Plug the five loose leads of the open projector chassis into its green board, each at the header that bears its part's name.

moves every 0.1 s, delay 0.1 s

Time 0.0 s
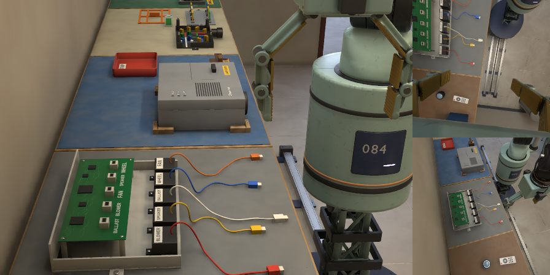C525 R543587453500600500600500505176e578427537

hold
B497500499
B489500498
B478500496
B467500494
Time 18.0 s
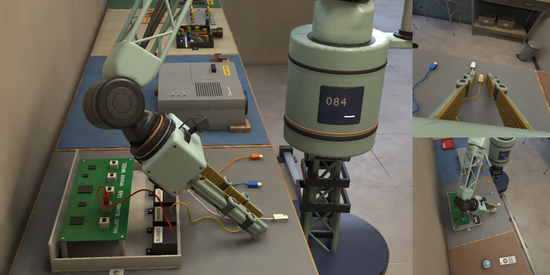C525 R518652483571571507510500400034e511516550

R500500500500500501466
hold
hold
hold
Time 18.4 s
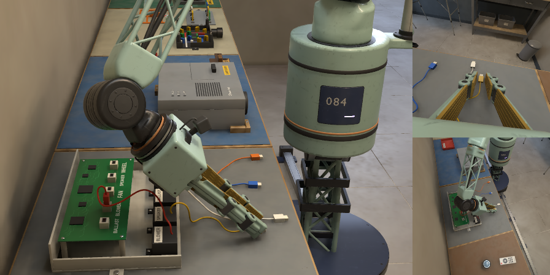C525 R518652483570571507510500400019e511515550

hold
hold
hold
hold
R496486500500500504500
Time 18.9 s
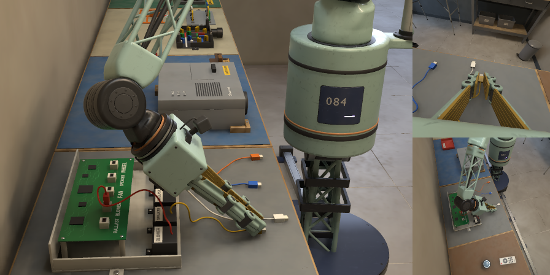C525 R518652483570571507510500400015e511515550

R492472501500500508500
R488465503499500514500
R484467504499500518500
R482468506499499520500
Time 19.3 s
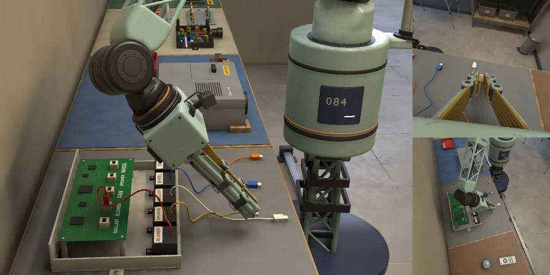C525 R515642484560580505509500400015e515503554

R479470507499499520500
R477473509499500520500
R475475510500500520500
R473476511500500521500
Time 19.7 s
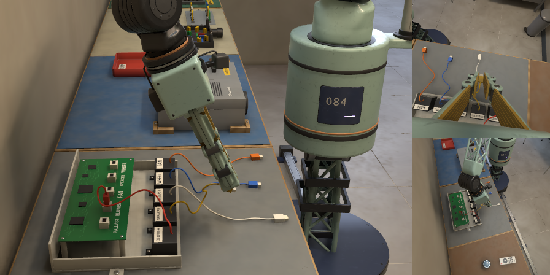C525 R504628488533594502508500400015e528477565

R471479512500500521500
R470482514500500521500
R469485514500500521500
R468487514499500521500
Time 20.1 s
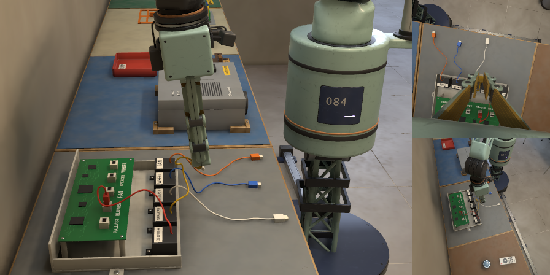C525 R493621493509600501508500400015e534467571

R468489515499500521500
R467492516500500521500
R467495516500500520500
R468499515500501519500
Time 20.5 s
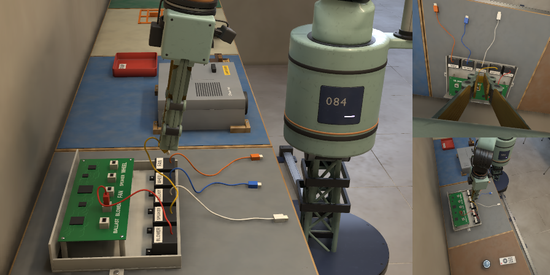C525 R479617500481598499507501400015e541458578

R471501514499501519500
R474505512500500518500
R477508512500500516500
R478510511500501515500
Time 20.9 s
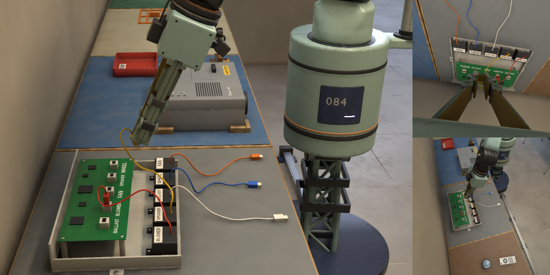C525 R467617506458591498507501400015e543455579

R481513509499501515500
R484516508499500515500
R485519507500500515500
R489521505500501514500
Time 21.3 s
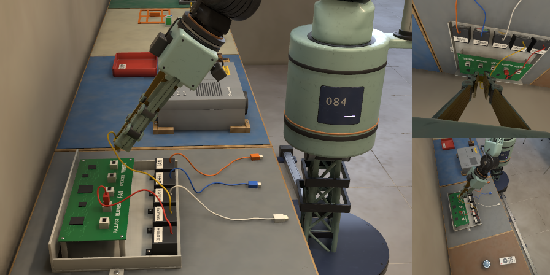C525 R459623511441581497506501400015e543459575

R493524502499501514500
R497522500499500510500
R499517499
R499512501
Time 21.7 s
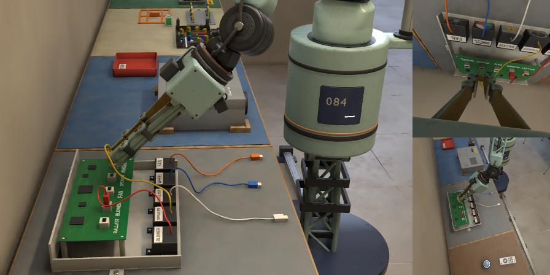C525 R457632511429570497505501400015e542468565

R500507500500500500500
R500504500
hold
hold
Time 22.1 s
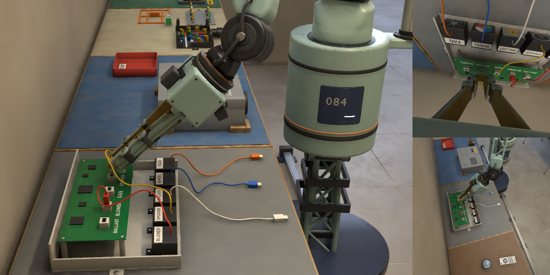C525 R456635511429570497505501400015e541471563

hold
R500501500
hold
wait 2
R501502500
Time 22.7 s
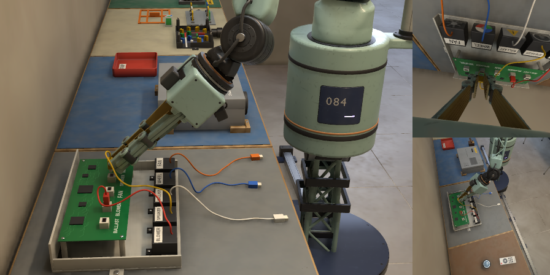C525 R456635511429570497505501400015e541471563

R501505501500500501500
R500506501
R500505500
R500504500
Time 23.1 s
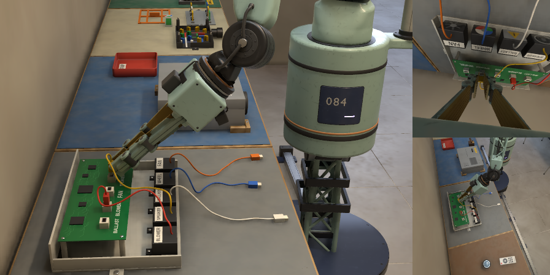C525 R457637512428569497505501400015e541473561

R500504500
R500505501
R500506501
R500508501
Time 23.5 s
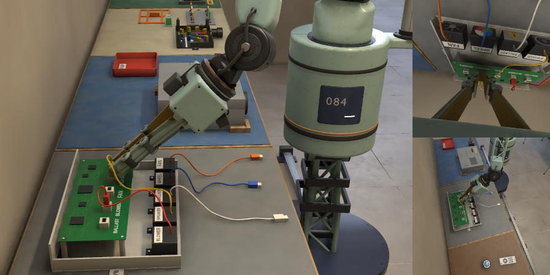C525 R457638512427568496506500400015e541474560

R500511500
R500515500
R499515500
R500511500
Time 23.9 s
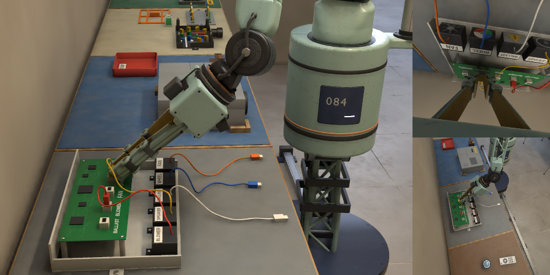C525 R457640512426567496505500400015e541476559

hold
R500507501
R500503501
R500501501
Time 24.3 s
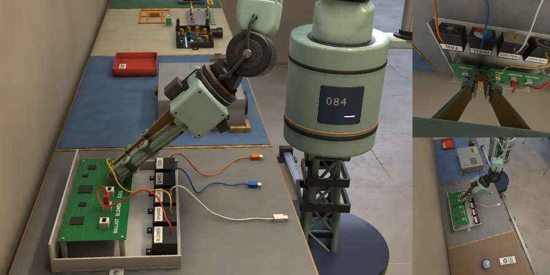C525 R457640512427568497505501400015e541475559

R500499500
hold
hold
R500499500500500500519
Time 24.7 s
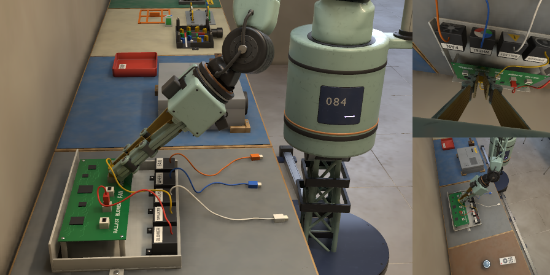C525 R457640512428569497505501400015e540475560

hold
hold
hold
hold
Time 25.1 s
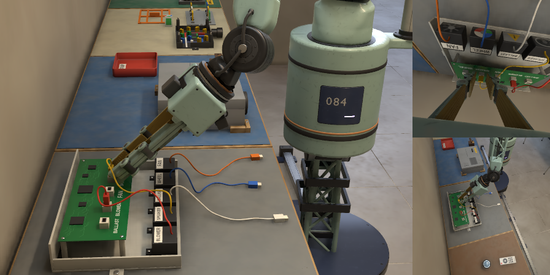C525 R457639512428570497505501400034e541474560

hold
R508490501500501497500
R515480502500501493500
R520476504500501488500
R519481504500501485500
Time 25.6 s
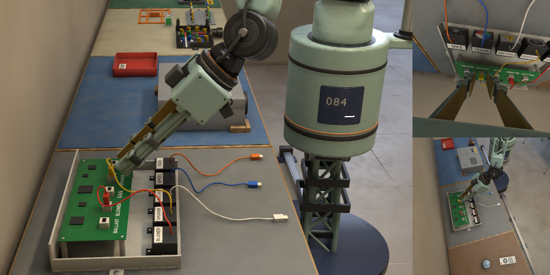C525 R461634512433574497504500400034e543470564

R519485503500501484500
R520487503500501484500
R519490504500501484500
R519492504500501485500
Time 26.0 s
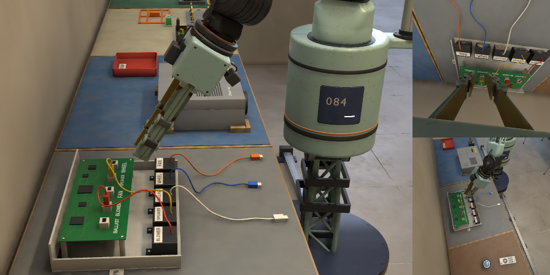C525 R470627514452588498503499400034e544457576

R520492504500501485500
R521494504500501484500
R522494505500500484500
R523495505500500484500
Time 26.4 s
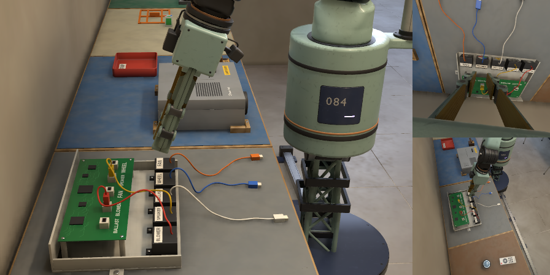C525 R479624516471596498502499400034e543453583

R525497506500501482500
R528499507500502480500
R529500507500501480500
R529501507500501480500
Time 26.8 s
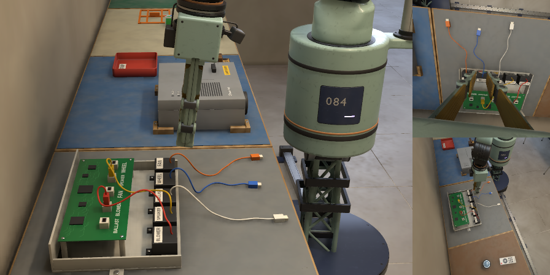C525 R491623519495600498499498400034e540451586

R529504507499501479500
R529506507499501479500
R528508507500501479500
R528511507500501479500
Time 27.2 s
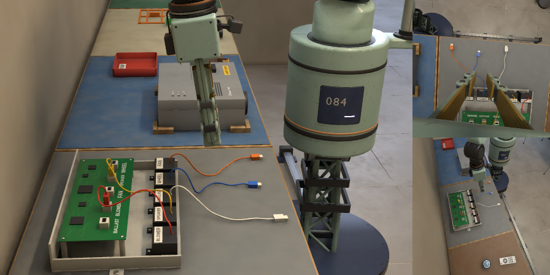C525 R502625521518598498498498400034e535453587

R526514506500501479500
R525515506499501479500
R522519505499502479500
R520522506500502480500
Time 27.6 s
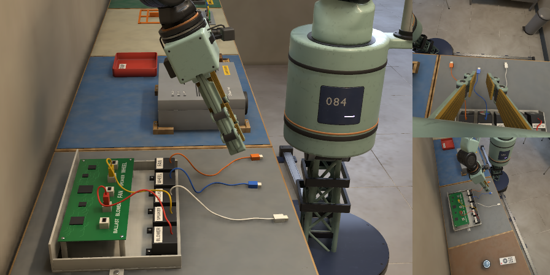C525 R514631524547588497495499400034e522465583

R516525505500501480500
R512526504499501481500
R507526502499501485500
R504523501499501490500
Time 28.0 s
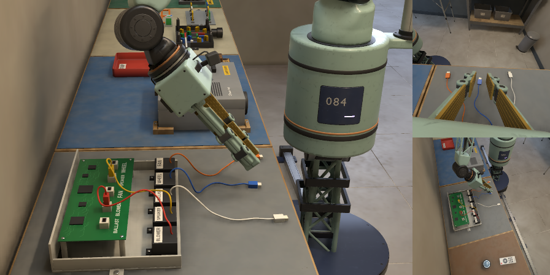C525 R520642526567574496494500400034e508481577

R502517501500501495500
R501509501
R500503500
R500502500
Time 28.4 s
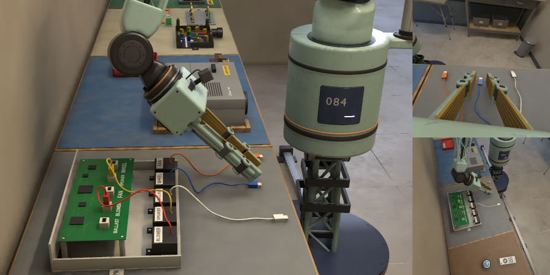C525 R520647526571570496493500400034e504487575

hold
hold
hold
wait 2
R500506501
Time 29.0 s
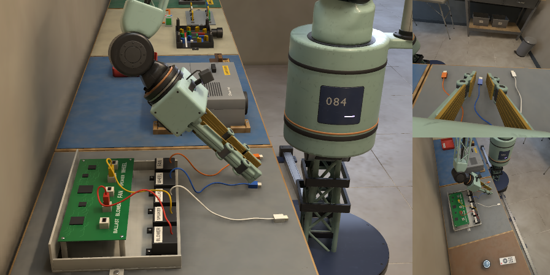C525 R520647526570571495493500400034e504487575

R500511501
R500512500
R500509500
R500506500
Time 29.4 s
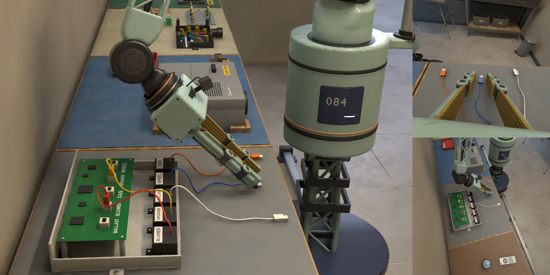C525 R520652526571571495493500400034e502490573

R500504500
hold
hold
R500500500500500500466
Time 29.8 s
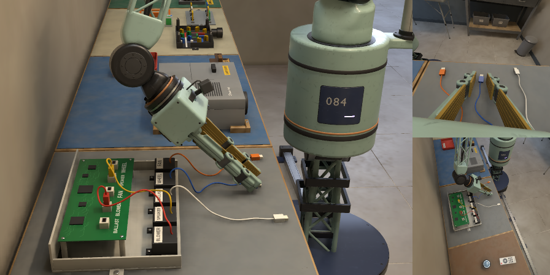C525 R520653526571571495493500400034e502491573

hold
hold
hold
hold
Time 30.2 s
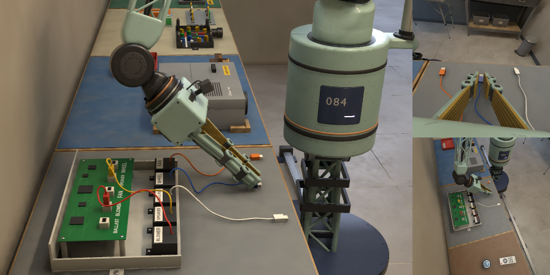C525 R521653526571571495493500400015e502491573

hold
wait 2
R496486499500500504500
R491473499500500509500
R488465500500499514500
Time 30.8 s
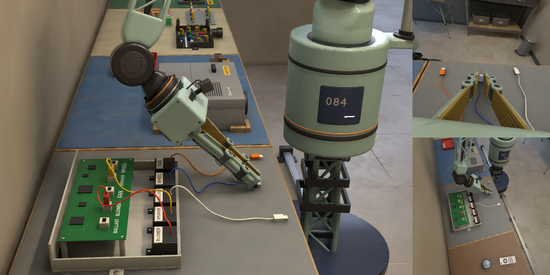C525 R520651526570572495493500400015e503489574

R486468500500498518500
R483470499501498519500
R480471499501498520500
R477473499501498520500
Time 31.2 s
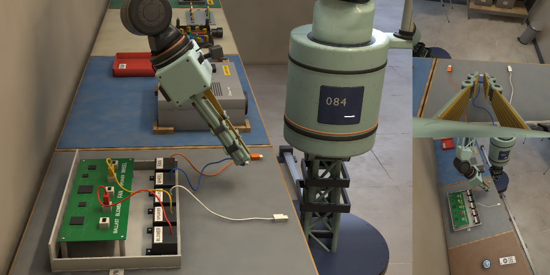C525 R514637526551586495494498400015e517469582

R476474499501498520500
R473478499501499520500
R470480499501499520500
R469482499501498520500
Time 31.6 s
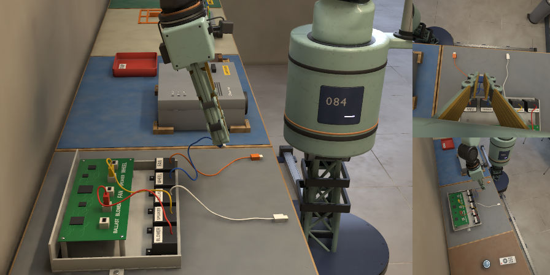C525 R503626526526597496497497400015e530455589

R468484499501498520500
R467487499501499521500
R466489499501499521500
R466492499501499521500
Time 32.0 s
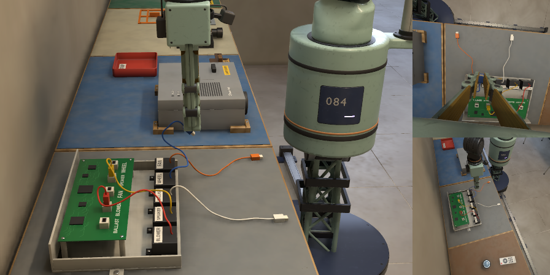C525 R489619526499600497500497400015e538448593

R467495499501499520500
R470499498501499518500
R472502499501499517500
R474504499500499516500
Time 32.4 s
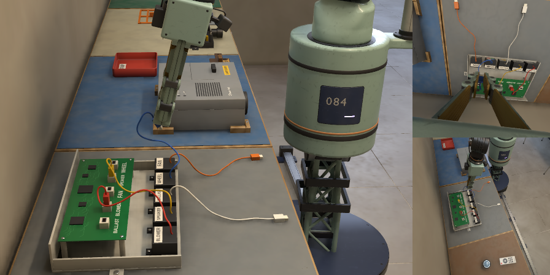C525 R475616526474596498502498400015e542447592

R476505499500499515500
R478507499500499515500
R479511499500500514500
R483514499500500514500
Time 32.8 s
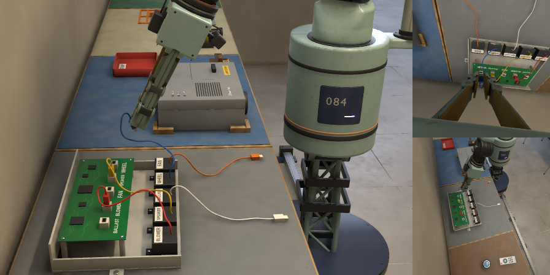C525 R463619526453588498503499400015e541451586

R485516499501499514500
R487518499500499514500
R490521499500499514500
R493523499500499514500
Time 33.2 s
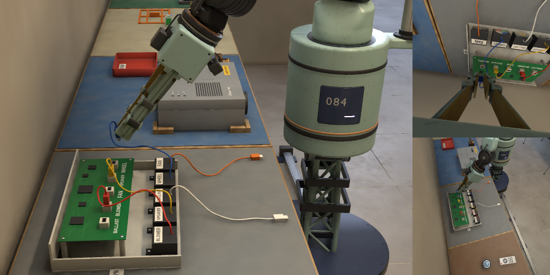C525 R457625525439580498504500400015e540456579

R497520498500499510500
R500517499
R501512500
R500507500
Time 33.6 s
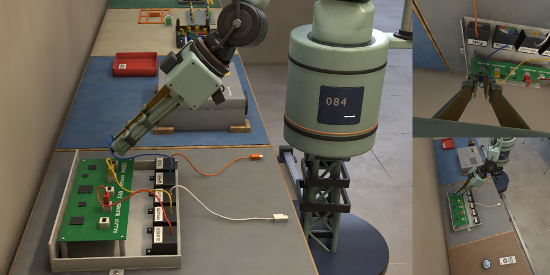C525 R456633525429571497505501400015e539466569

R500504501
hold
hold
hold
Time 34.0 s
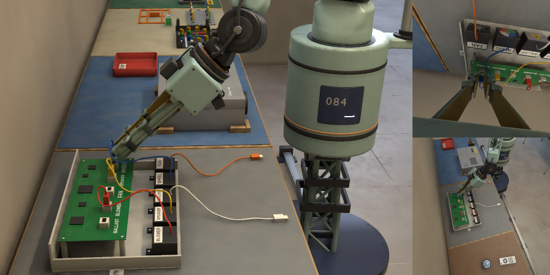C525 R456635525430571497505501400015e538467569

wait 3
R500502499
R500505499
R499506499
R499505500
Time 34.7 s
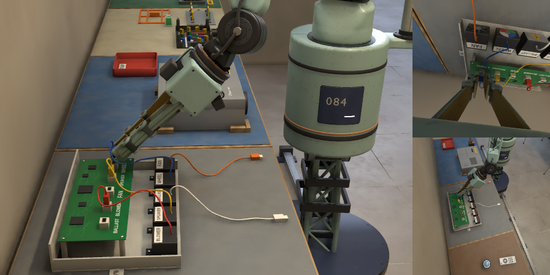C525 R456636525430571497505501400015e538468568

R500504500
R501504500
R500505501
R500505502
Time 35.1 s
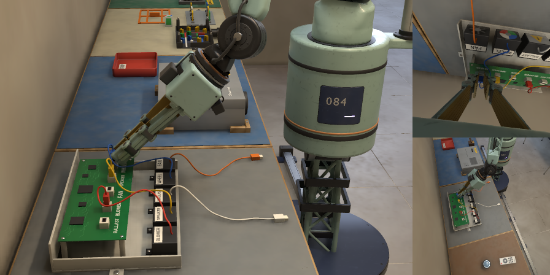C525 R456638525429571497505501400015e538469567

R500507501
R500509500500500499500
R500512499
R500512499
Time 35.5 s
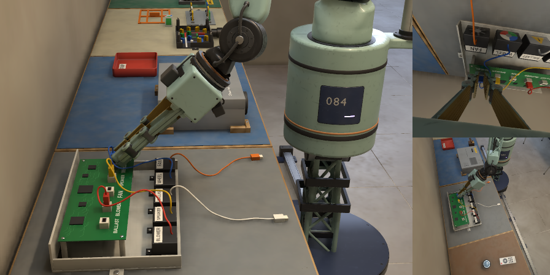C525 R456640525429570496505500400015e537471565

R500512500
R500511500
R499507500
R499503500
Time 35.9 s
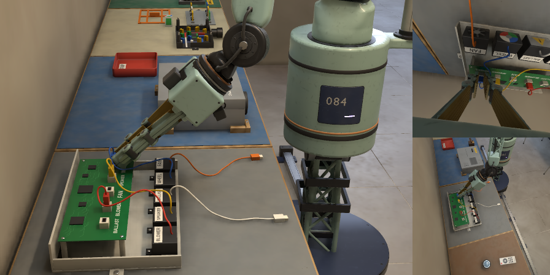C525 R456640525428569497505500400015e537471565

R499501500
R500499500
hold
hold
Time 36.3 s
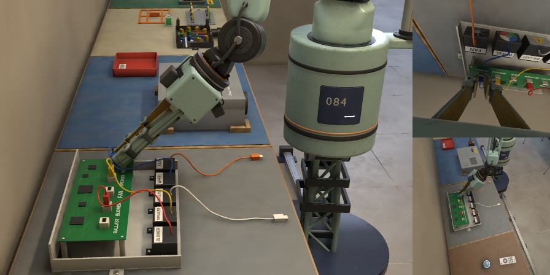C525 R456640525430571497505500400015e537470566

R500499499500500500519
hold
hold
R500500500
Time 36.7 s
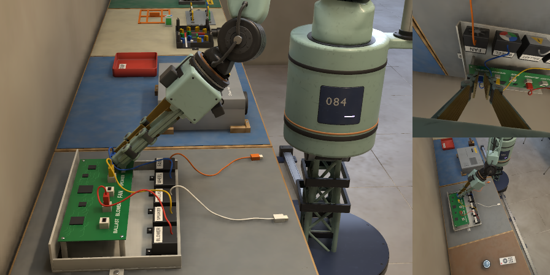C525 R456639525430571497505500400024e537470566

hold
hold
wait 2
R508489502500500497500
R517478504501500494500
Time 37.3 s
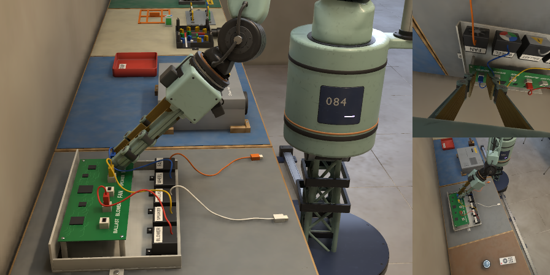C525 R456640525430571497505500400034e537470566

R522474507501500489500
R522481507502500485500
R520485509502500484500
R521488507502499485500
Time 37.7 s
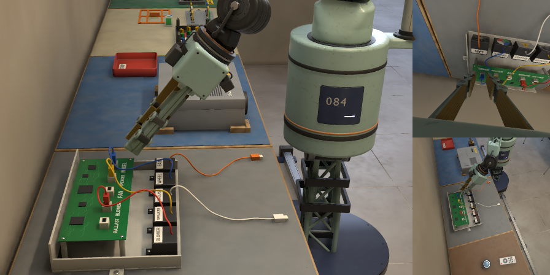C525 R464630527440580498505501400034e542458576

R520491507502499486500
R519493508501500486500
R519494510501500486500
R519494510501500486500
